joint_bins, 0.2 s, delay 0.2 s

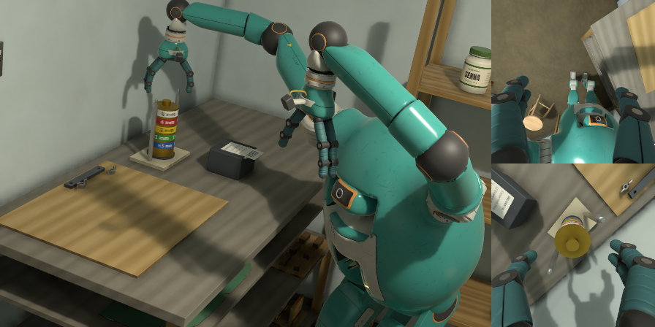R joints 76 127 -72 63 120 -91 -29, 255 -745 1036, 0 -1 -100, 98 -20 1, 111, tips 0 -65 146, 12 63 147, -12 63 147. L joints 140 60 -67 90 -57 115 -18, 423 121 1205, 0 0 -100, 0 -100 0, 126, tips 0 75 145, 12 -74 147, -12 -74 147. Torso joints 411. Base. Camera 1378 1222 1774, -55 -74 -39, -83 53 15

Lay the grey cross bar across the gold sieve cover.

125 109 155 126 111 118 167 189 128 130 128 128 129 128 128 129 128 128 128 128 128 128 128 128 255 128 128 128 128 128 128 128 128 128 128 128 128 128
